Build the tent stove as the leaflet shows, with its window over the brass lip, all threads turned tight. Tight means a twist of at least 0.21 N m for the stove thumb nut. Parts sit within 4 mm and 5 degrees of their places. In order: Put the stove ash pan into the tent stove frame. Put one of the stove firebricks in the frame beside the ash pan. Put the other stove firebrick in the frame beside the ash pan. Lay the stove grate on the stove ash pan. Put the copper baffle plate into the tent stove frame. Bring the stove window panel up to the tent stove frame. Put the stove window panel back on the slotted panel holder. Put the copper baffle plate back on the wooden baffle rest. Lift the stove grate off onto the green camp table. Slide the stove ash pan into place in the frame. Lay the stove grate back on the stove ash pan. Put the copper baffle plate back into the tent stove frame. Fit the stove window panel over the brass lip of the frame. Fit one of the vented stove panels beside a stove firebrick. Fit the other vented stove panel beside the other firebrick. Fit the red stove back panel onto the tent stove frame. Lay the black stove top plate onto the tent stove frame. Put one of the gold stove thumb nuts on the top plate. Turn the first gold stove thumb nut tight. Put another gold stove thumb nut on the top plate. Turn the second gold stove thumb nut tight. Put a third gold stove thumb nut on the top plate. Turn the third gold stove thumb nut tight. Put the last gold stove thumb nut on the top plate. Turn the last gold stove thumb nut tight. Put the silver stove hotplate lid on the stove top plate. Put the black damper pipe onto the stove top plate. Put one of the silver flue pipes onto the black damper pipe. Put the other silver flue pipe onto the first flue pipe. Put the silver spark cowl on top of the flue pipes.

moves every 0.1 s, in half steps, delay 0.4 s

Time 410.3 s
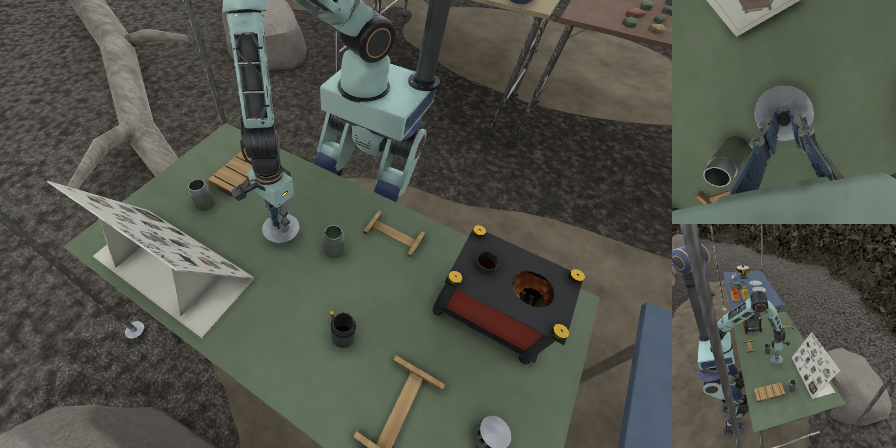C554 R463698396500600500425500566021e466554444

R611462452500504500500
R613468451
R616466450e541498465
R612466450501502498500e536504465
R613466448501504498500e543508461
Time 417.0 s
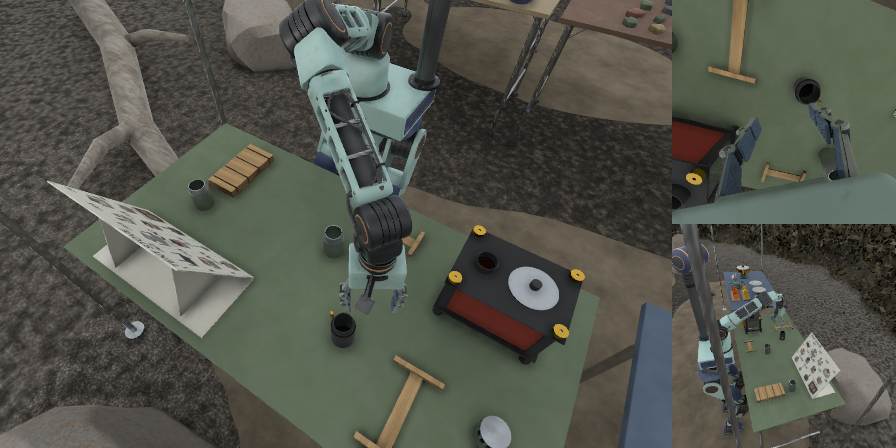C554 R516678326501600500400501501084e493577404

hold
hold
hold
hold
R501512498499496502500
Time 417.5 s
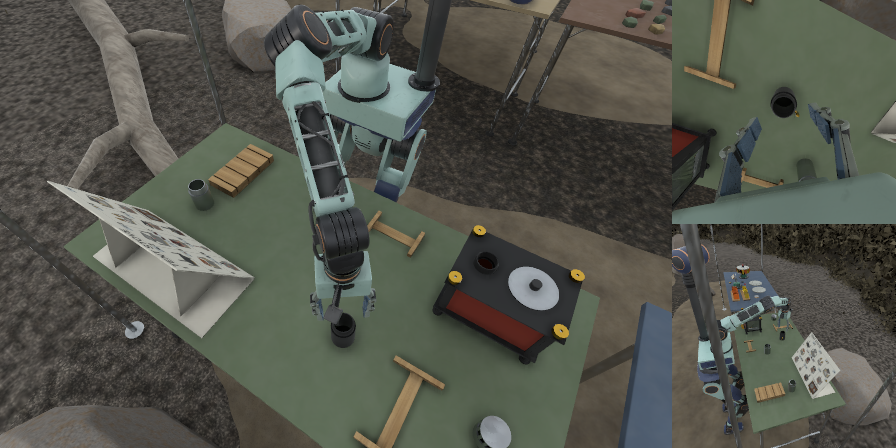C554 R504682324501600500400501493084e485582405

R500528496
R502546496
R499556497
R498560499
R500558500500498500500
R502548501
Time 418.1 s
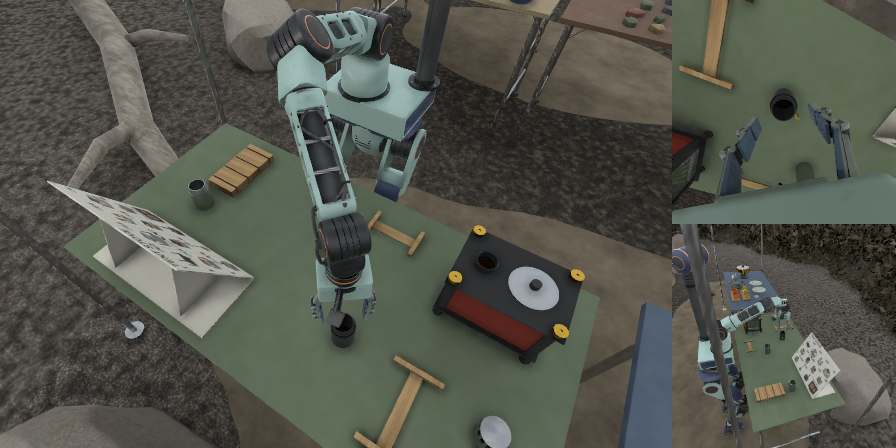C554 R504686324500600500400500491084e486584404

R500532500
R499516502
R500506500
hold
hold
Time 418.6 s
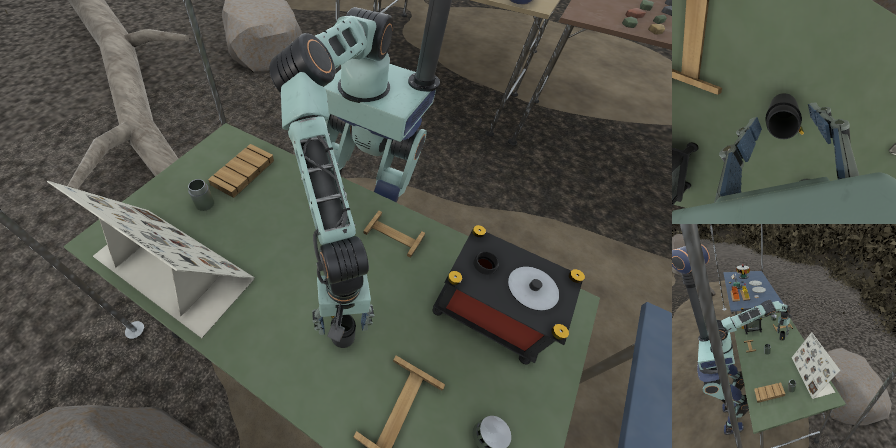C554 R504700324500600500401500490084e487592401

R500500500500502500461
hold
R500498500500500500500
hold
R500500500
hold
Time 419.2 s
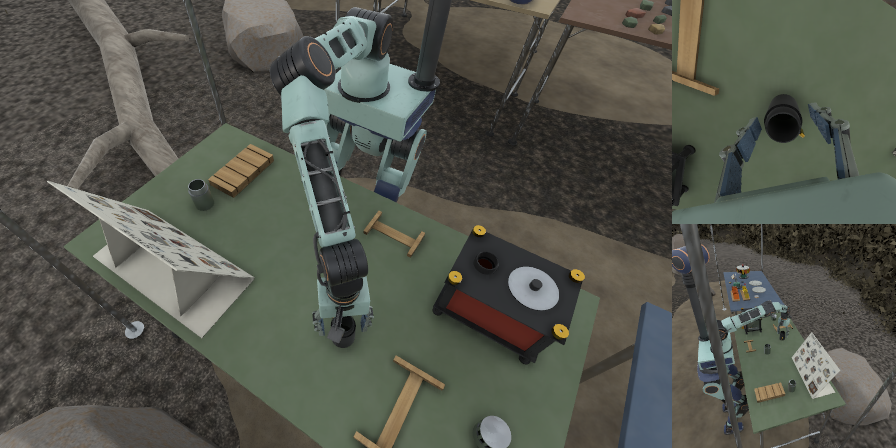C554 R504702324500600500400500491084e487593401

R500498500
R500484500
R504464500
R518440505500506500500e501464512
R535424511502512501500e508450515
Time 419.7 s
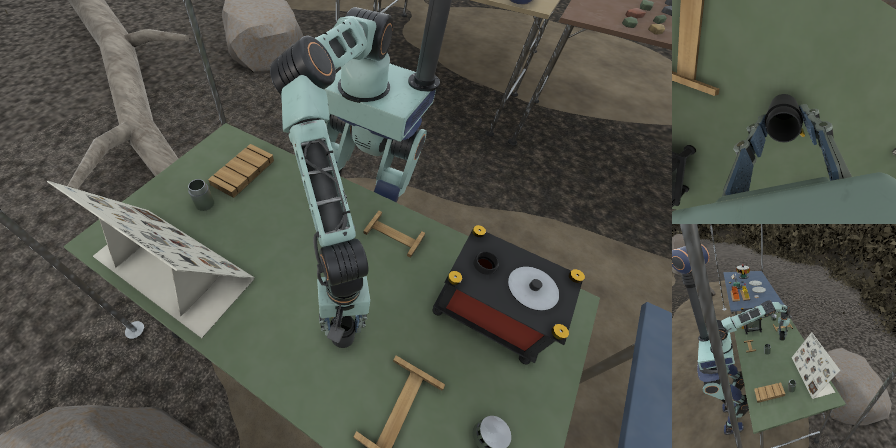C554 R504702324499600500400499491056e487593401

R558414519502522501500e521436516
R579410525502534501500e536428517
R588412530502542501500e543430518
R591412529500544500500
R591410529500548500500
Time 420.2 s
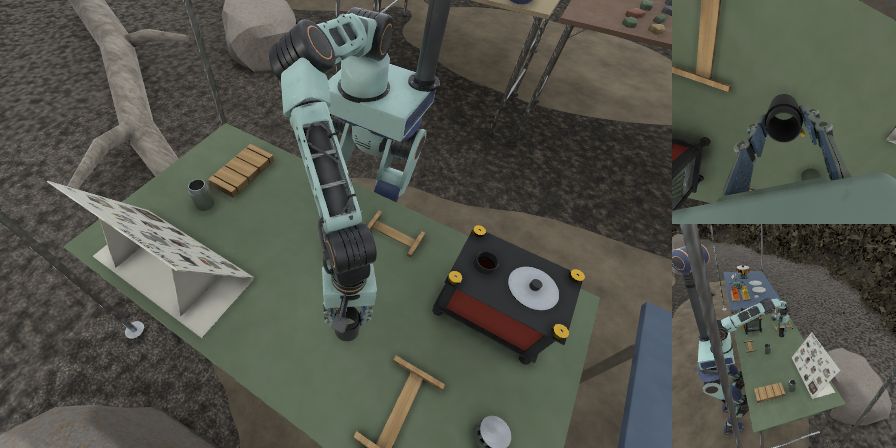C554 R508690325499600500400499495056e487585403

R593410530503552499500
R593418528503554499500
R599426531502554501500
R610442535500552500500e560468515
R618458537500550500500e562478512
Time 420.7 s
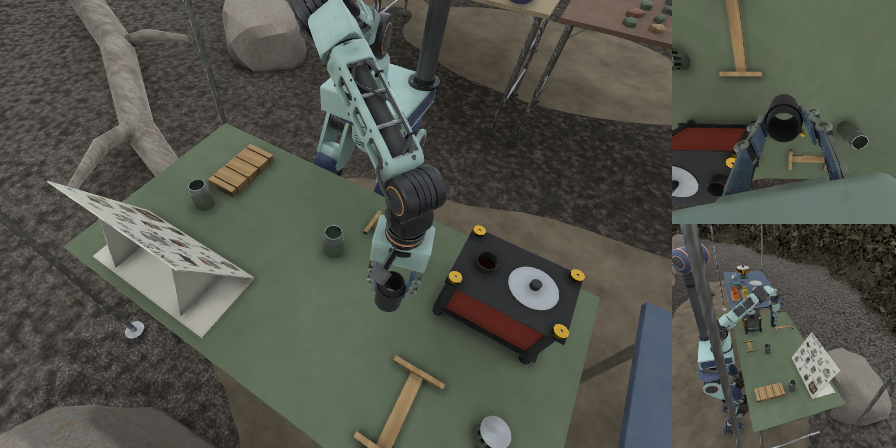C554 R531666333499600499406499533056e499566409

R616476538500546500500e564486506
R612484536500540500500e563492504
R597498530500530500500
R577510524501524498500
R545522514
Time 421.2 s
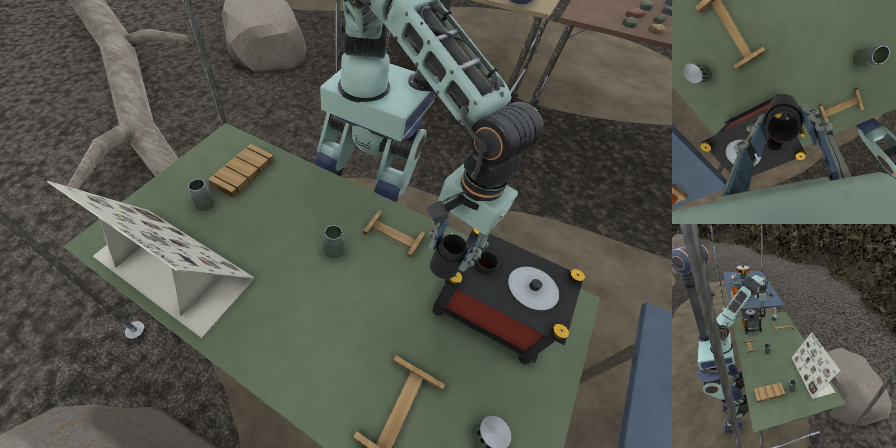C554 R560648342499600500432500574056e515555414

R520526506
R504518502500500500500
hold
hold
hold
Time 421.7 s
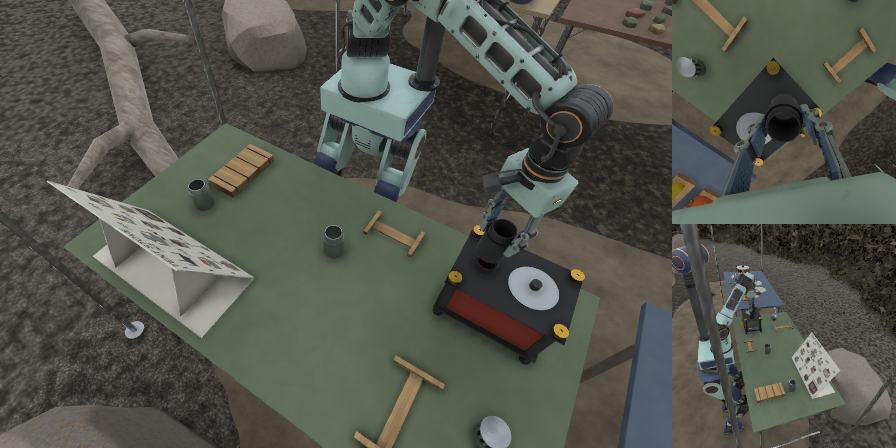C554 R583649349499600500454500589056e529555414

hold
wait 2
R501506498498502499500
R501516498496502498500
R501522498
R500524500
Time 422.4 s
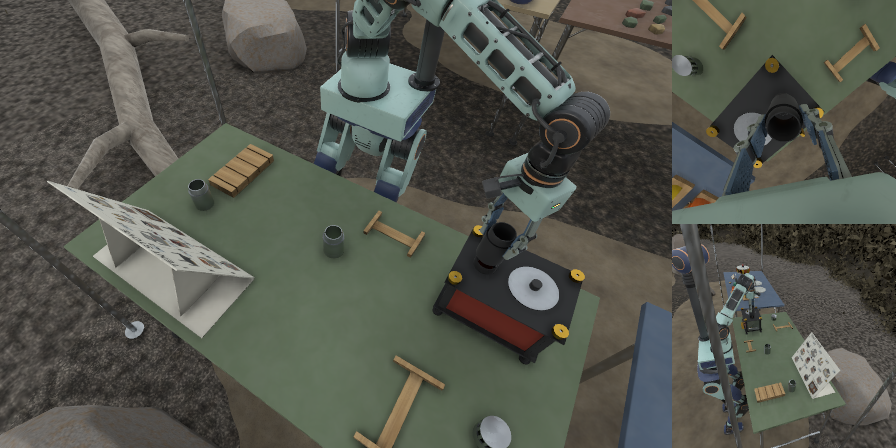C554 R583651349499600500454500589056e529556413

R502526501
R502526501
R500526500
R500522500
R500512500
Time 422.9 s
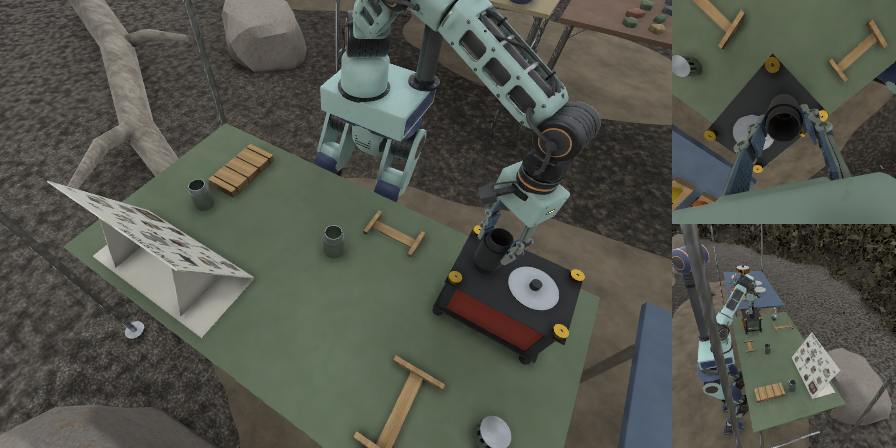C554 R583656349500600499454501589056e529557413

hold
hold
R500502500500500500528
hold
hold
hold
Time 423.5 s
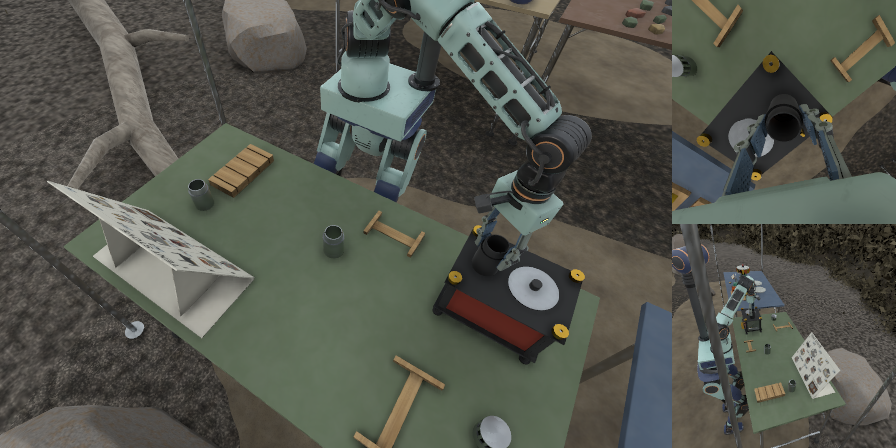C554 R584661349500600499454501589056e530559411

hold
hold
R500490500
R500474500
R500450500e492484512
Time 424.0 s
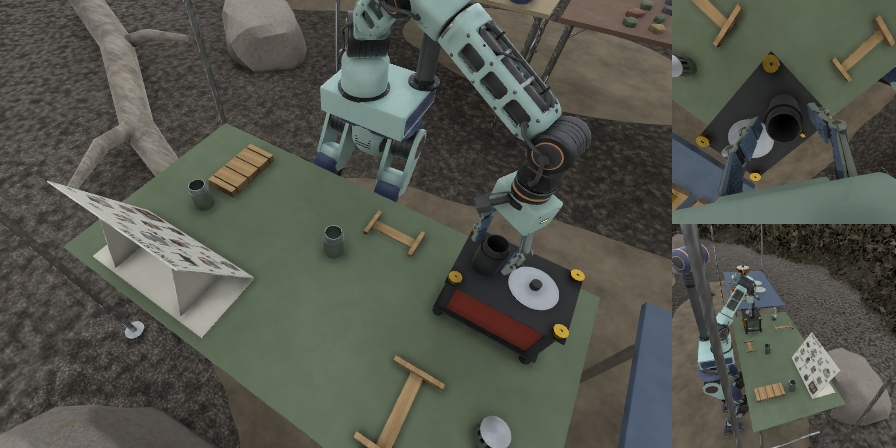C554 R584662349500600499454501589084e530559411

R497430501e492480516
R480428508e484470526
R456444520e470460536
R426472534500502500500e454454546
R401502543e444452552
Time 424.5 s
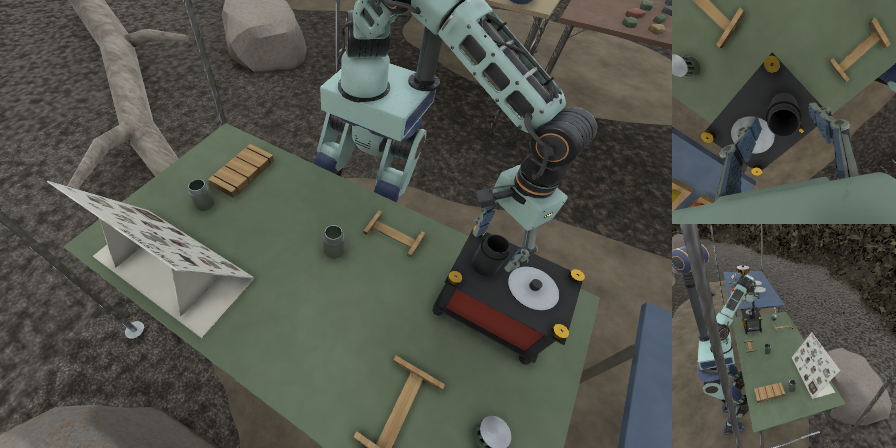C554 R584656349500600498454502589084e529557413

R386520551502502501500e439456556
R385524553502502501500e445462557
R385524553502504501500e452466558
R383524552
R380526553502502501500
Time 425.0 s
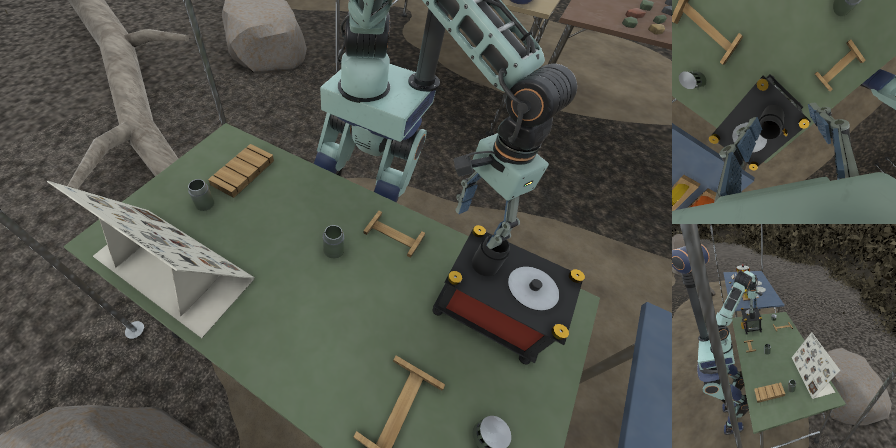C554 R568645355500600498455502589084e519546423

R385526553502504501500
R383526552
R386524551502504501500
R383524552e469490542
R383524552500504500500
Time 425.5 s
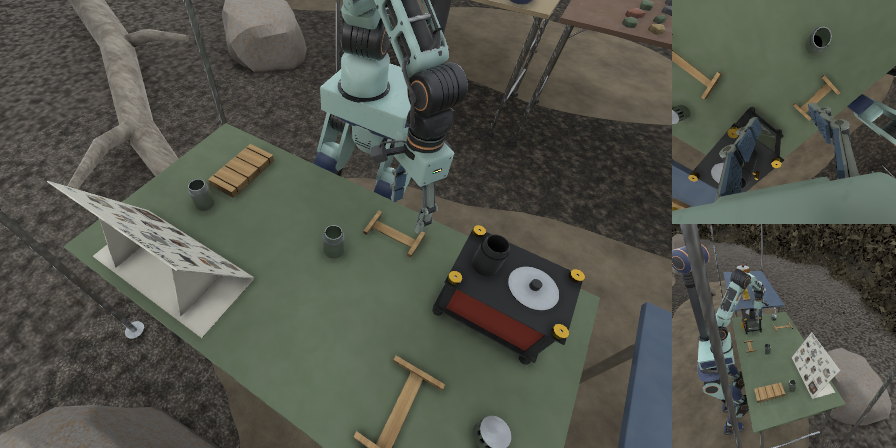C554 R537652369500600498457502590084e507536439

R383526552
R386524551502504501500
R386524551
R383526552501504503500
R385526553e455510522
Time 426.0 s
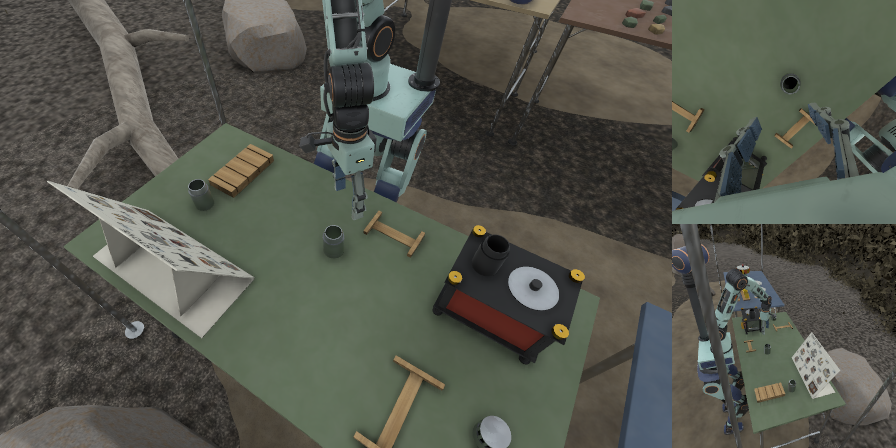C554 R504659383501600499460502592084e498533452

R386524551499504502500
R384524550500504500500
R381526551502504501500
R382526549
R384524550499502502500
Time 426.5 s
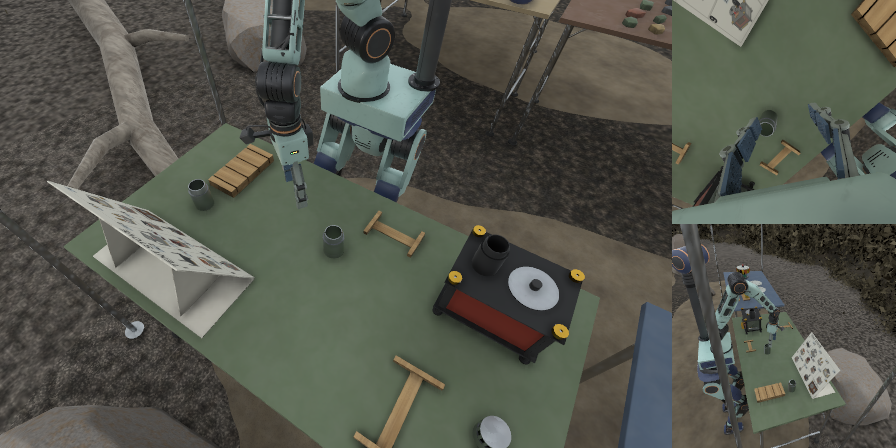C554 R473666398500600499463501593084e488534458

R383524552499504502500e441532528
R381524551e441538528
R384526550501502503500e444540525
R387526549501504503500e445542523
R398522544
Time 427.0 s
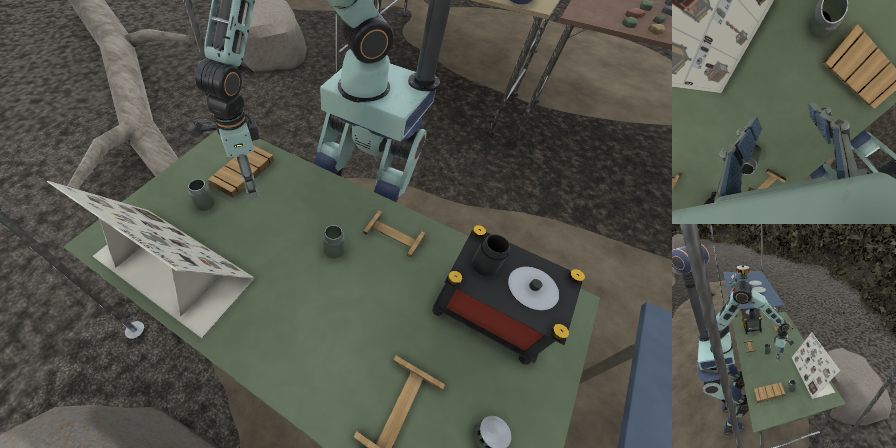C554 R441673411501600499466501594084e474540464

R414518536
R433514528
R456510520499502502500
R475504509
R489502503
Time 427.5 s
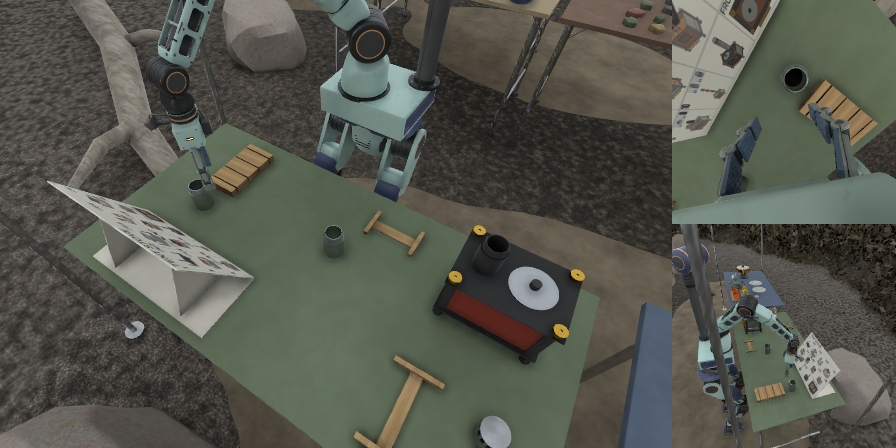C554 R410679425501600500468500595084e458552471

hold
hold
hold
hold
R500514496
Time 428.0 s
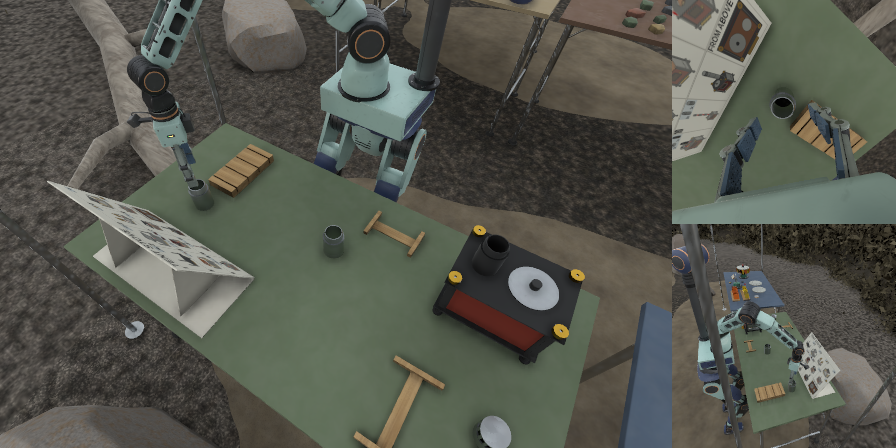C554 R399682430500600499469501595084e452557473

R498532495502498501500
R498548495
R499554497
R500556500
R500556500
R501546498e480530499
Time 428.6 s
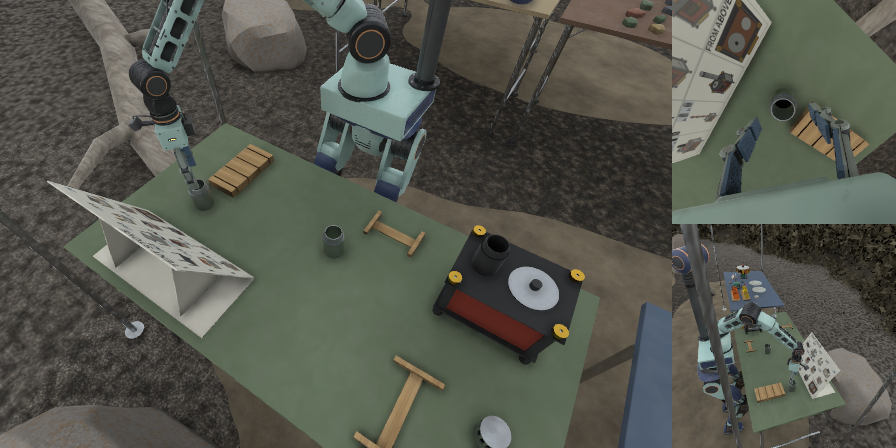C554 R399685429500600500469500595084e451559471

R500532500e486522502
R499516502e494510499
R500506500
hold
hold
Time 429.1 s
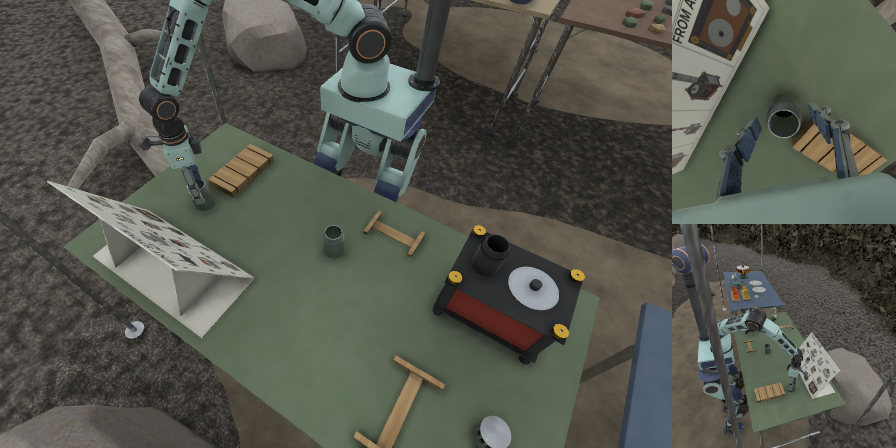C554 R399699429500600501468499595084e446567469

R500500500500500500461
hold
hold
hold
hold
hold
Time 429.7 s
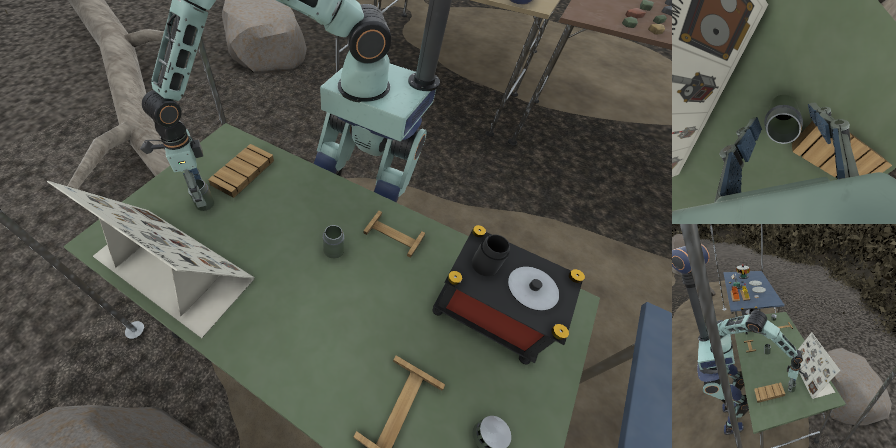C554 R399702429500600500468500595084e445568468

hold
hold
R503490499
R503474499
R514456494
